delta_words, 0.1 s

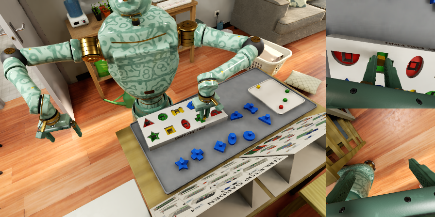R -495 668 488, 0 100 0, -98 0 -18, 110. L 133 712 600, 0 100 1, -95 1 -30, 15. Base. Camera 789, -7 73 68, 100 9 0

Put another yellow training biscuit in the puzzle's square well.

R right 0 tipaway 0 L left 51 down 1 near 14 ccw 2 tipleft 1 close 1 B500500500
